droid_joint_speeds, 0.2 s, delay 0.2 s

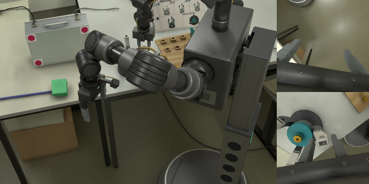R joints 96 35 -116 105 -68 -1 60, 499 -267 173, 0 -1 -100, -99 -15 0, 41. L joints -3 135 12 122 -67 41 137, 359 455 483, 0 0 -100, 0 100 0, 110. Torso joints 772. Base. Camera -198 1213 1494, 31 -63 -71, -91 -42 -3

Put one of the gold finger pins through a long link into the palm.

[0.11, 0.04, 0.05, 0.09, -0.09, 0.08, 0.05, 0.62, 0.01, 0.00, 0.00, 0.01, 0.00, 0.00, 0.00, 0.00, 0.001, 0.000, 0.000, 0.00]
